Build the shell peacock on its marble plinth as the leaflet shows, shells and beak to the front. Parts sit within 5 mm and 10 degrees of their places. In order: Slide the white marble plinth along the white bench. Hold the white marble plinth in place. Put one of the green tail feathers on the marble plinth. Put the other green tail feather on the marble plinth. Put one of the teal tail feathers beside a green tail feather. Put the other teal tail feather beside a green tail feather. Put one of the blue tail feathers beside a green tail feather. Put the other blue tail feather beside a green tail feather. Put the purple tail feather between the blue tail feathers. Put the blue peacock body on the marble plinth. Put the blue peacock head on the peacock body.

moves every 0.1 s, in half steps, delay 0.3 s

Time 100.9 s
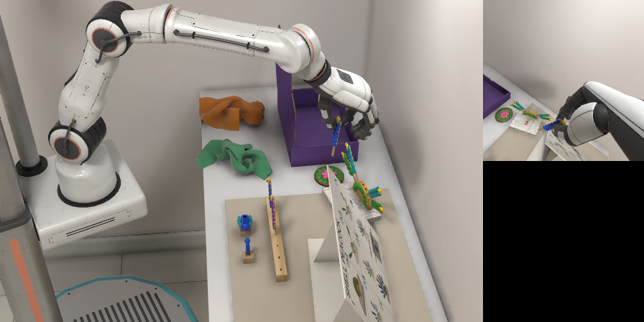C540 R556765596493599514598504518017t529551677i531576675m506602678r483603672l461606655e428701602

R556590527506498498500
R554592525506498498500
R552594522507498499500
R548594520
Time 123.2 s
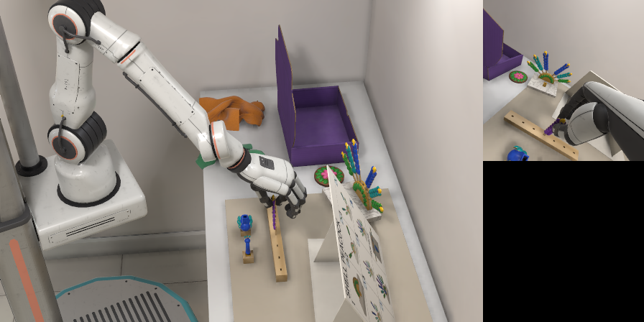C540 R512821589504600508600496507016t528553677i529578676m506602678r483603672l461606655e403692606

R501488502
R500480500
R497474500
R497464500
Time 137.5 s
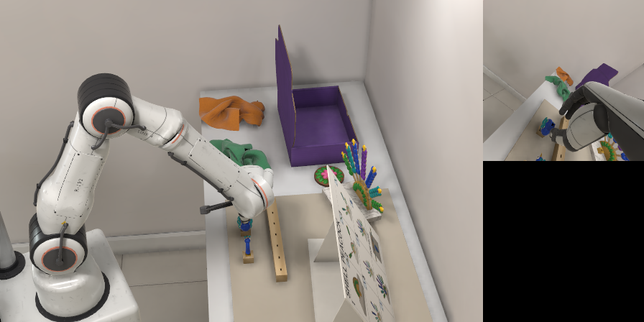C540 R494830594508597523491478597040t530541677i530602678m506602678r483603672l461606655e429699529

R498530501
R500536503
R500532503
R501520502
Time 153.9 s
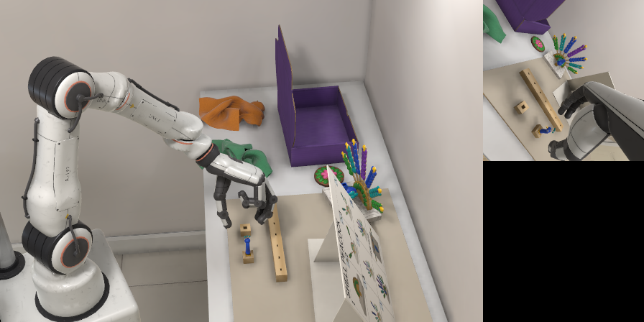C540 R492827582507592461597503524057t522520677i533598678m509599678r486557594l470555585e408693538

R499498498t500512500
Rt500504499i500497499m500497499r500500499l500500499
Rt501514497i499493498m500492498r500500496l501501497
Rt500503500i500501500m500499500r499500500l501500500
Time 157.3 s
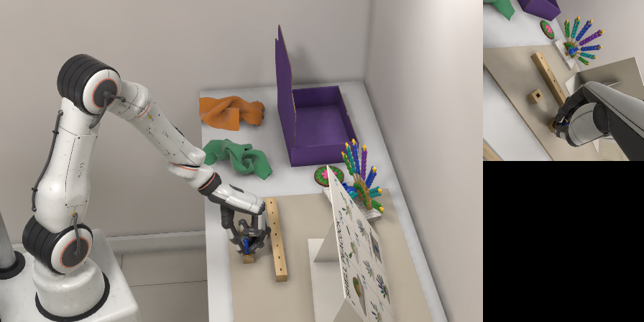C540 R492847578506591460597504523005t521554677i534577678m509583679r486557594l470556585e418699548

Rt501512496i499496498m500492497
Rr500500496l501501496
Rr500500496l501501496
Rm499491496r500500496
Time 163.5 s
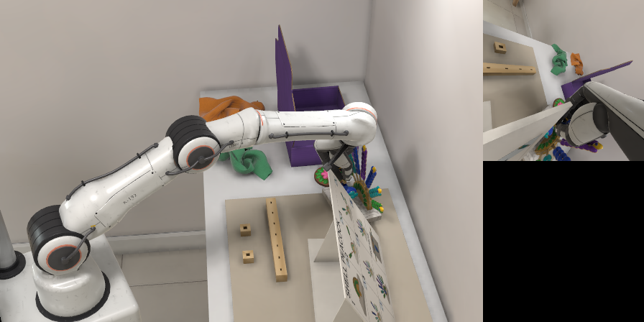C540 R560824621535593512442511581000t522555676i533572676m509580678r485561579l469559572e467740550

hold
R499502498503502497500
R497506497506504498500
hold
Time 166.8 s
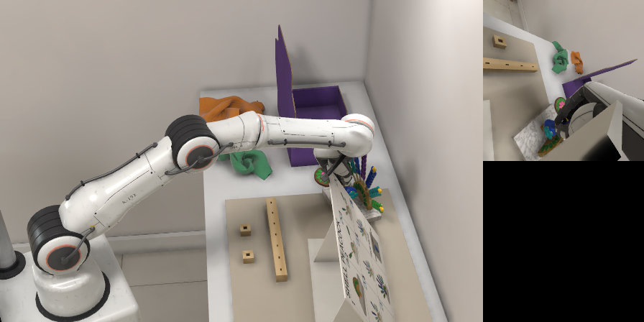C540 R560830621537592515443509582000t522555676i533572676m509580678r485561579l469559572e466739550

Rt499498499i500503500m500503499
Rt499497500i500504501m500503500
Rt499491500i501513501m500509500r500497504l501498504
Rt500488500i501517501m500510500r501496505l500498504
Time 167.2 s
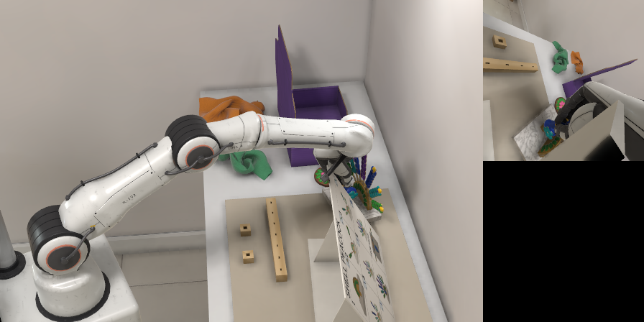C540 R560830621537592515443509582004t522553676i532573676m509582679r485561579l469559572e466739550

Rt500490500i501515501r500497510l501497508
Rm500503500r500499507l500499505
Rr500499505
Ri500501500r500500503l501500502
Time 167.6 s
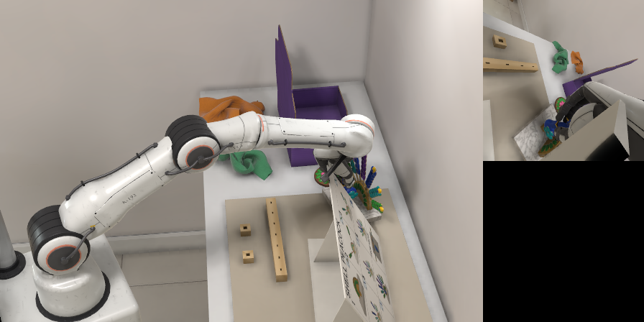C540 R560830621537592515443509582025t521543676i533587677m509592678r486558584l469557576e466739550

Ri500501500r500500503l501500502
Rr500500503l501500502
Rl500500503
hold
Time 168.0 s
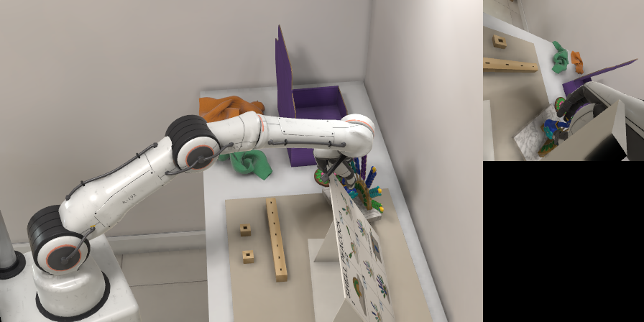C540 R560830621537592515443509582032t521540676i534593678m509593678r486557591l469556581e466739550

Rr500500501
R496486498l501499501
R492462496
R486432493
R481410490
R477398488
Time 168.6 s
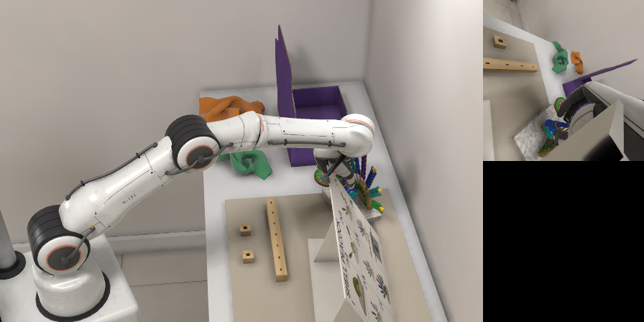C540 R560828621537592515443509582032t521540676i534593678m509593678r486557594l470556585e465737549

R478396489
R474400488
R462404485
R447430474
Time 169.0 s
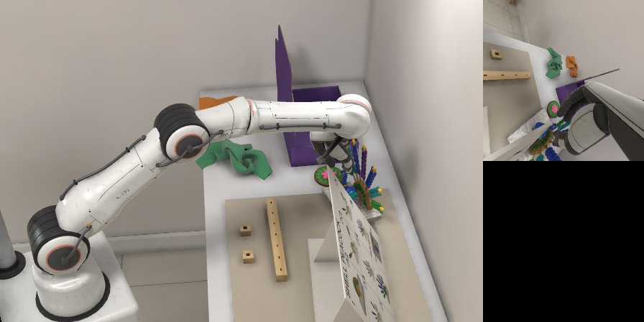C540 R556809620537591516443509582032t521540676i534593678m509593678r486557594l470555585e459726547

R437472458
R447502458
R472506476
R491502492
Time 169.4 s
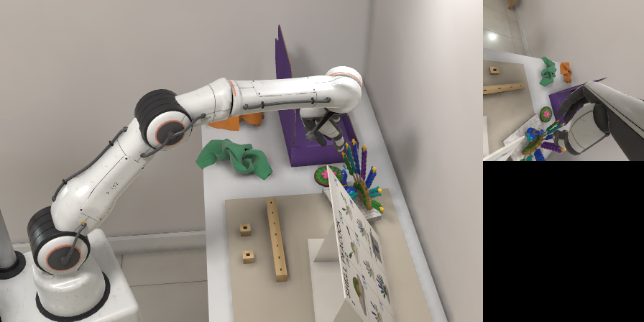C540 R547792615538591515443509582032t521540676i534593678m509593678r486557594l470555585e448713542

hold
hold
R496498498
hold
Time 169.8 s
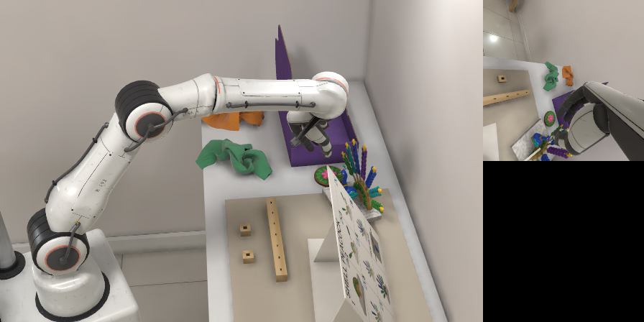C540 R542793611537592515443509582032t521540676i534593678m509593678r486557594l470555585e445710540

hold
hold
R487484490
R473468483
R458448475
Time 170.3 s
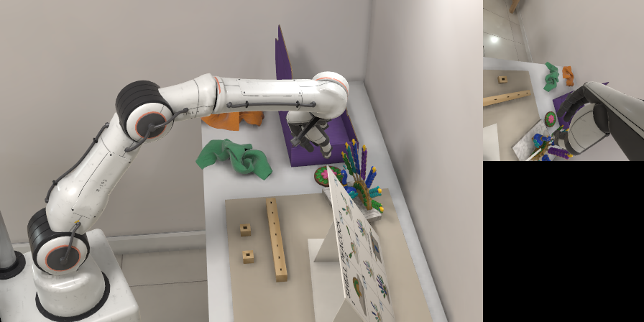C540 R541793611537592515443509582032t521540676i534593678m509593678r486557594l470555585e445710540

R450440471
R446434466
R442434465
R444436466
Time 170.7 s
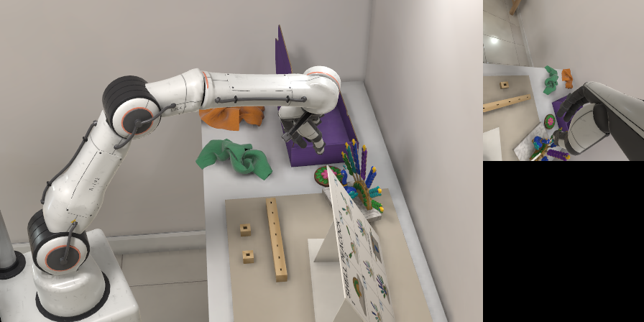C540 R534783606537592515443509582032t521540676i534593678m509593678r486557594l470555585e437704536

R449440470
R468462480
R487486490
R499498496
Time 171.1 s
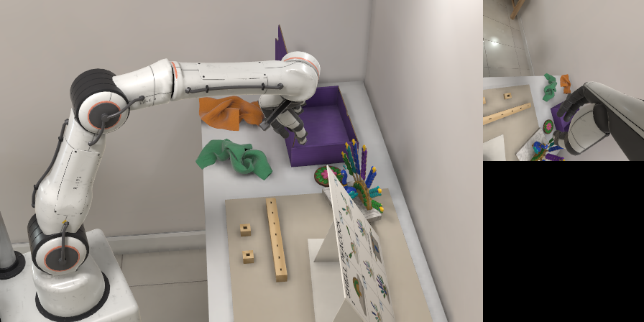C540 R522770599538591516443509582032t521540676i534593678m509593678r486557594l470555585e423696531

hold
R499496498
hold
hold
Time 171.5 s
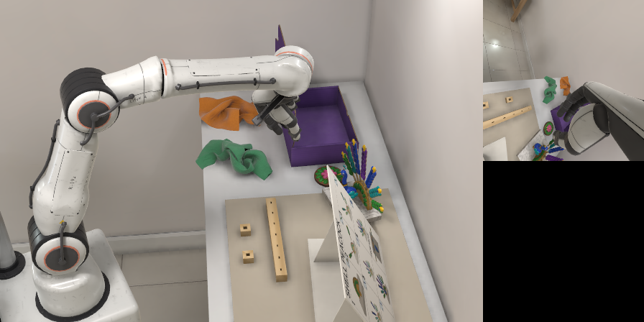C540 R521768598537592515443509582032t521540676i534593678m509593678r486557594l470555585e422696530

hold
hold
hold
hold
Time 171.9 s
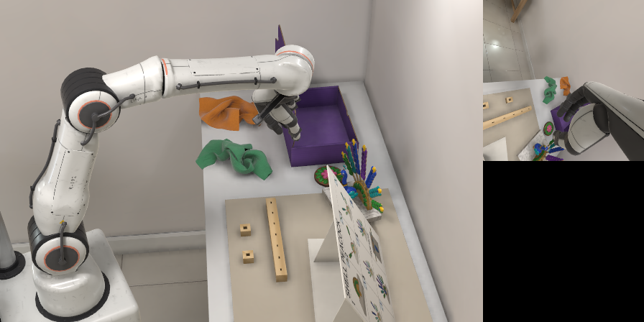C540 R521768598537592515443509582032t521540676i534593678m509593678r486557594l470555585e422696530

hold
hold
hold
hold
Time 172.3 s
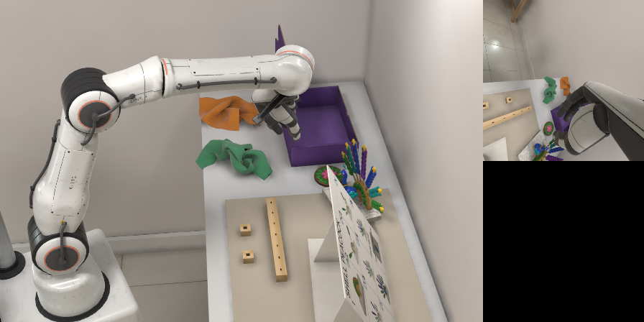C540 R521768598537592515443509582032t521540676i534593678m509593678r486557594l470555585e422696530

hold
hold
hold
hold
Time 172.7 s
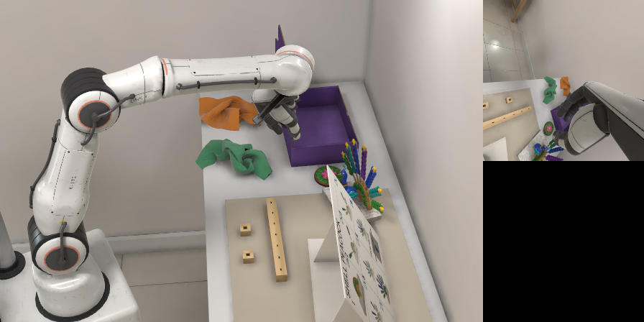C540 R521768598537592515443509582032t521540676i534593678m509593678r486557594l470555585e422696530

done
